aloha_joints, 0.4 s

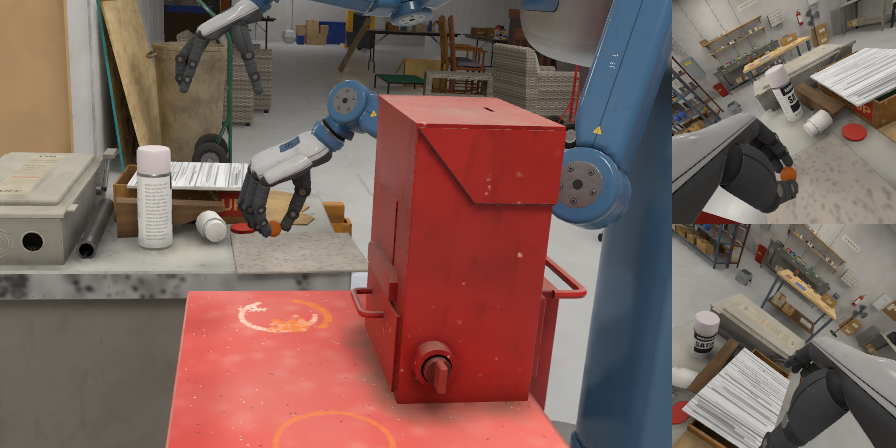R joints 42 58 -46 109 43 -69 43, 749 -364 1090, 0 0 -100, 100 0 0, 136, tips 21 -15 175, 30 148 177, 6 149 178, -18 150 173, -40 147 146. L joints 13 14 -42 105 -4 -70 51, 645 -20 877, 5 -18 -98, -100 -2 -5, 23, tips 21 -43 177, 30 -87 178, 6 -88 178, -18 -82 173, -40 -84 155. Torso joints 582. Camera 729 1420 1302, -13 -95 -28, -99 13 4
[0.220, 0.241, -0.738, 1.827, -0.066, -1.214, 0.893, 0.17, 0.021, -0.043, 0.177, 0.030, -0.087, 0.178, 0.006, -0.088, 0.178, -0.018, -0.082, 0.173, -0.040, -0.084, 0.155, 0.732, 1.008, -0.809, 1.898, 0.756, -1.212, 0.749, 1.00, 0.021, -0.015, 0.175, 0.030, 0.148, 0.177, 0.006, 0.149, 0.178, -0.018, 0.150, 0.173, -0.040, 0.147, 0.146, 0.582]

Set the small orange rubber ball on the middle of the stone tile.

[0.185, 0.214, -0.787, 1.867, -0.087, -1.286, 0.912, 0.06, 0.022, -0.048, 0.176, 0.030, -0.083, 0.177, 0.006, -0.087, 0.178, -0.018, -0.082, 0.173, -0.040, -0.084, 0.155, 0.734, 1.007, -0.809, 1.898, 0.756, -1.214, 0.749, 1.00, 0.021, -0.015, 0.175, 0.030, 0.148, 0.177, 0.006, 0.149, 0.178, -0.018, 0.150, 0.173, -0.040, 0.147, 0.146, 0.581]
